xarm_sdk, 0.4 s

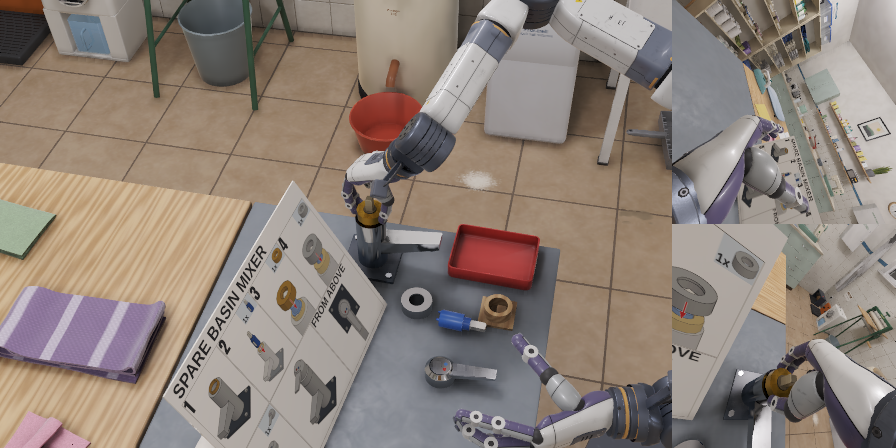R 625 -258 134, -1 0 -100, 76 -65 0, 38, tips 17 20 124, 24 73 126, 6 73 126, -10 40 58, -21 39 53. L 520 234 336, 72 -67 15, -69 -70 18, 96, tips 15 12 123, 21 -106 124, 4 -106 125, -13 -107 122, -28 -104 102. Camera 685 781 1218, 0 -68 -73, -99 8 -7
right.set_servo_cartesian([624.7, -258.0, 133.8, -179.8, 0.3, 49.7])
right.set_gripper_position(340)
right.move_thumb(17.1, 19.6, 124.4)
right.move_index(23.9, 72.6, 125.6)
right.move_middle(5.7, 73.3, 125.7)
right.move_ring(-10.0, 40.0, 58.3)
right.move_little(-21.2, 39.2, 53.1)
left.set_servo_cartesian([520.2, 233.9, 336.4, 49.9, -76.3, 86.3])
left.set_gripper_position(850)
left.move_thumb(15.0, 12.0, 123.1)
left.move_index(21.1, -105.6, 124.2)
left.move_middle(4.0, -106.2, 125.3)
left.move_ring(-12.6, -106.9, 121.5)
left.move_little(-28.2, -104.4, 102.2)

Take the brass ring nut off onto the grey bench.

right.set_servo_cartesian([623.5, -259.7, 133.8, -180.0, -0.3, 96.4])
right.set_gripper_position(209)
right.move_thumb(13.8, 43.3, 118.5)
right.move_index(22.0, 58.8, 122.7)
right.move_middle(5.7, 59.5, 121.7)
right.move_ring(-9.9, 41.0, 56.6)
right.move_little(-20.9, 39.9, 52.1)
left.set_servo_cartesian([520.0, 233.2, 336.7, 49.9, -76.3, 86.3])
